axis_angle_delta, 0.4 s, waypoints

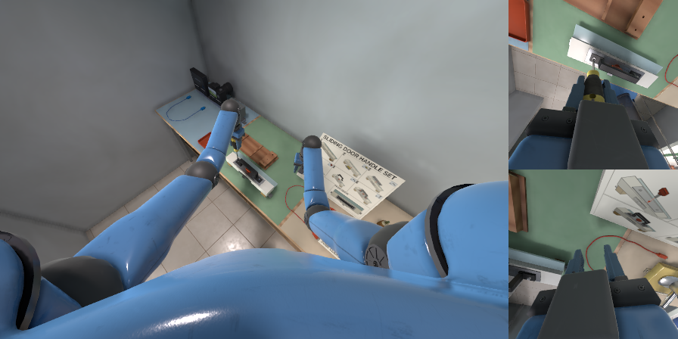R 541 -300 893, 0 0 -100, -33 -94 0, 40. L 668 33 999, 0 1 -100, -61 -79 0, 33. Base. Camera 98 -7 1684, 51 -5 -86, -10 -100 0

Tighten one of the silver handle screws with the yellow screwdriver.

right position: 0.0 0.0 0.0
left position: -0.1 -0.2 0.1; rotation: 0.00 0.00 1.00 50.7; gripper: 2.3
base: 0.0 0.0 0.0
